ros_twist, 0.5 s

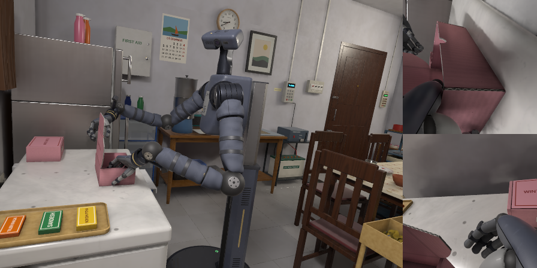R 607 -54 988, -28 73 -62, 95 29 -9, 41, tips 15 18 124, 21 75 125, 4 75 125, -13 75 122, -27 78 109. L 484 220 870, 61 15 -78, -32 95 -7, 5, tips 13 -38 124, 20 -58 123, 4 -59 126, -13 -60 121, -28 -61 109. Base. Camera 313 1218 1281, -15 -97 -19, -99 13 10

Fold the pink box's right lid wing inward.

right_twist: {linear: {x: 0.133, y: 0.040, z: -0.030}, angular: {x: 0.16, y: 0.14, z: 0.10}}
right_gripper: {position: 0.041}
right_thumb: {thumb_x: 0.000, thumb_y: 0.000, thumb_z: 0.000}
right_index: {index_x: 0.000, index_y: 0.000, index_z: 0.000}
right_middle: {middle_x: 0.000, middle_y: 0.000, middle_z: 0.000}
right_ring: {ring_x: 0.000, ring_y: 0.000, ring_z: 0.000}
right_little: {little_x: 0.000, little_y: 0.000, little_z: 0.000}
left_twist: {linear: {x: 0.004, y: -0.005, z: 0.022}, angular: {x: -0.03, y: 0.13, z: -0.02}}
left_gripper: {position: 0.036}
left_thumb: {thumb_x: 0.001, thumb_y: 0.045, thumb_z: 0.001}
left_index: {index_x: 0.000, index_y: -0.042, index_z: 0.004}
left_middle: {middle_x: 0.000, middle_y: -0.036, middle_z: 0.000}
left_ring: {ring_x: 0.000, ring_y: -0.030, ring_z: 0.001}
left_little: {little_x: 0.002, little_y: -0.030, little_z: 0.000}
cmd_vel: {linear: {x: 0.000, y: 0.000}, angular: {z: 0.000}}
